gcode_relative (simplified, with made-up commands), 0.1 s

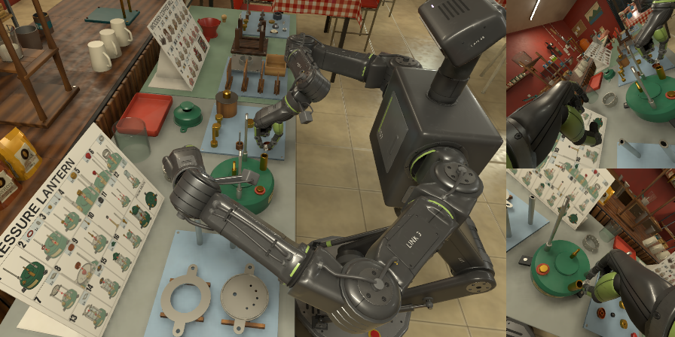R 408 -47 159, 1 0 -100, 100 1 1, 2, tips 15 33 124, 16 58 126, 6 44 66, -9 41 59, -21 40 54. L 563 192 245, 14 -34 -93, -37 85 -37, 28, tips 16 -17 107, 16 -76 108, 6 -44 74, -10 -40 66, -21 -39 59. Base. Camera 408 705 808, 3 -71 -71, -99 -9 5

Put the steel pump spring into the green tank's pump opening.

T1 G91 G1 X0.9 Y-0.3 Z-3.8 A-0.4 B-0.1 C-0.2 S0.0
T2 G91 G1 X0.0 Y0.0 Z0.0 A0.0 B0.0 C0.0 S27.9
